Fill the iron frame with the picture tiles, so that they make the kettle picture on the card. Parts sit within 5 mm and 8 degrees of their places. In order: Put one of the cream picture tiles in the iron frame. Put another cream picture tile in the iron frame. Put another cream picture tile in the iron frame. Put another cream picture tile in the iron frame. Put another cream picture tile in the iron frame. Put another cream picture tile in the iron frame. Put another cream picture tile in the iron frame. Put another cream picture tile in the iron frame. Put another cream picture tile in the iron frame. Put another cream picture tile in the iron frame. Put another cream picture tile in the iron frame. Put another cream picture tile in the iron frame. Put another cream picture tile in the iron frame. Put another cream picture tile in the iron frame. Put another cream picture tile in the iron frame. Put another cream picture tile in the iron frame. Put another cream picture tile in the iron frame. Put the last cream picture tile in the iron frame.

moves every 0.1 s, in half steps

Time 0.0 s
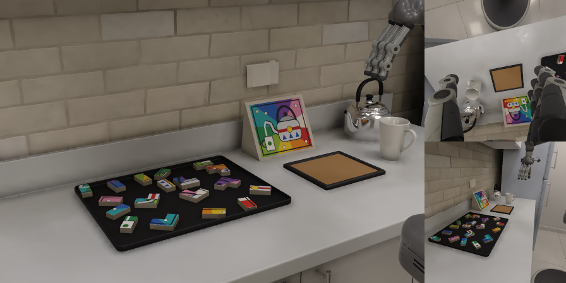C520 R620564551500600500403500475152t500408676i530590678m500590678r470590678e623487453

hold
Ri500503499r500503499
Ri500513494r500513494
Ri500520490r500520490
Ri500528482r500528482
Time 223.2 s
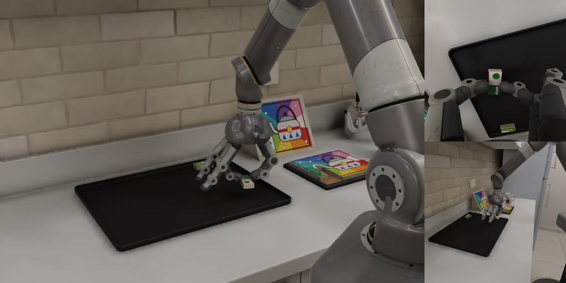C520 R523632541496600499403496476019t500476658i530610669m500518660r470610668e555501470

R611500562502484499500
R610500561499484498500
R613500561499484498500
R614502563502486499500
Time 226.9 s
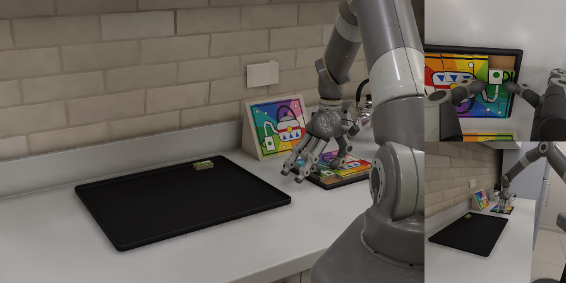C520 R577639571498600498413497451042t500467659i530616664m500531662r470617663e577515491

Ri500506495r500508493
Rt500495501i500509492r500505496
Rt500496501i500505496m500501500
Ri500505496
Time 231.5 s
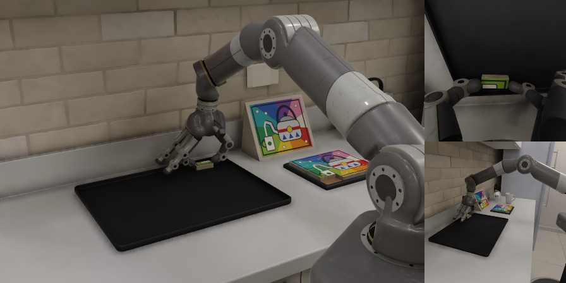C520 R491641591491599511409497458051t500461661i530622659m500536662r470625656e538540499

hold
Rt500499501m500501500r500499501
Rt500499502i500501499m500499500r500495504
Ri500498501r500493506
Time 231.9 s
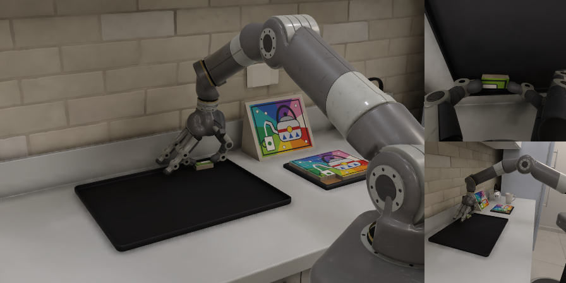C520 R491641591491599511409497458047t500463659i530620661m500533661r470623659e538540499

Rt500502498i500497502m500497498r500493506
R500498500i500498502r500492506
Rr500492506
R500496500i500502498m500497499
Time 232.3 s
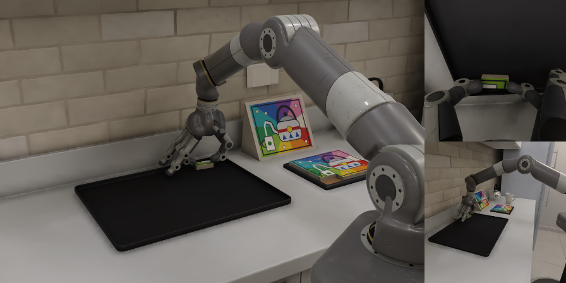C520 R491641591491599511409497458046t500464658i530615665m500533660r470613666e538540499

Rr500495503
R500496500
R500492500
R500486500
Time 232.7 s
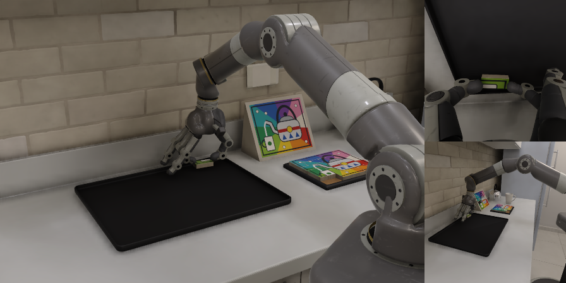C520 R491639591491599511409497458046t500464658i530611668m500533660r470609668e539540499

R508480497
R518474493e506474488
R536472487e515460483
R555474479
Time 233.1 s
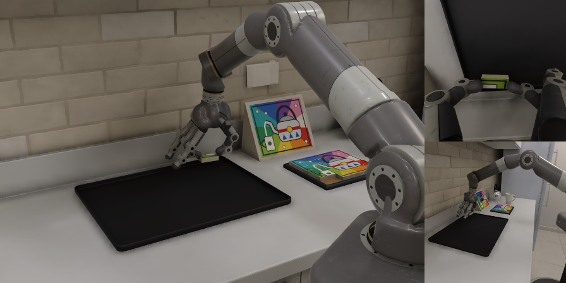C520 R497634589491599512409497458046t500464658i530611668m500533660r470609668e540534497

R580482472500498500500
R602488465498496501500
R617494460
R626498456499498498500
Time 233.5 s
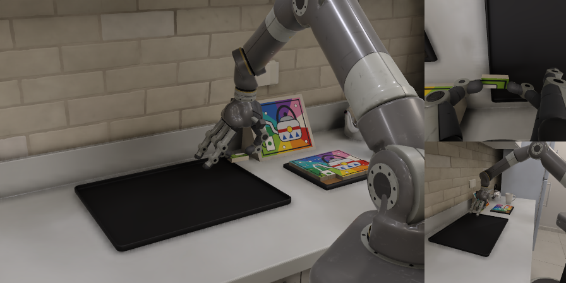C520 R520632581490599511410496456046t500464658i530611668m500533660r470609668e553520491

R629500453499496498500
R630498455
R630500455497496500500
R630502455
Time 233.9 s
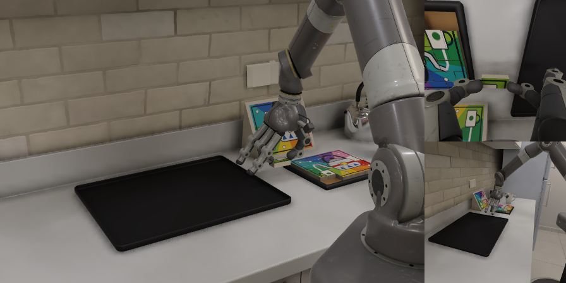C520 R549632571490599511412496453046t500464658i530611668m500533660r470609668e568509484

R623504458500498500500
R611506460500498500500
R595508465499496498500
R574508474
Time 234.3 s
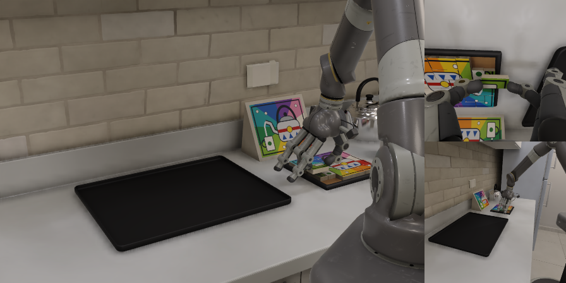C520 R572634563490599511413496451046t500464658i530611668m500533660r470609668e580504478

R552508482
R534506488
R521504494
R510502497
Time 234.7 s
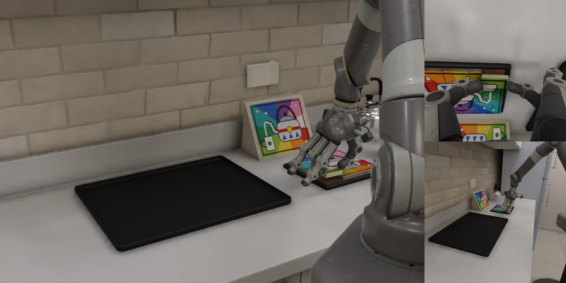C520 R579635560490599511413497451046t500464658i530611668m500533660r470609668e584503477

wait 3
R500500500
hold
hold
R500504497502498499500
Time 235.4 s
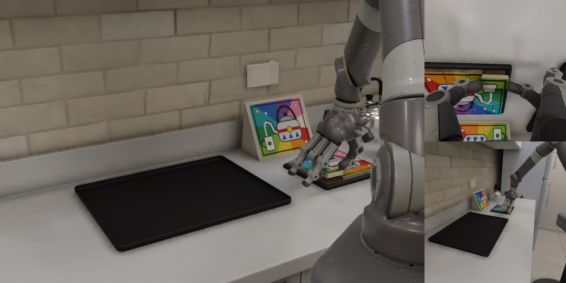C520 R579635560490599511413497451046t500464658i530611668m500533660r470609668e584503477

R501508494500498497500
R499508496500500497500
R500510500
R501510504
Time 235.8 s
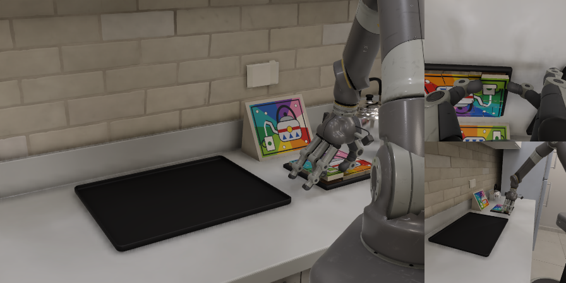C520 R580637560492599511413498451046t500464658i530611668m500533660r470609668e583503478

R501510504
R500506503
R500504500
hold
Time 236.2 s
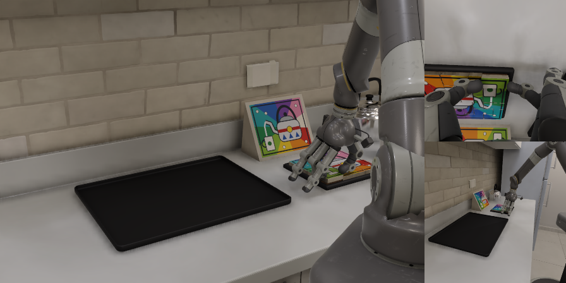C520 R580639560492599511413498451046t500464658i530611668m500533660r470609668e583504479

R500500500
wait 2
R500500500t500501500i500505497
Ri500502499m500499500
Rt500499501i500499500m500501500
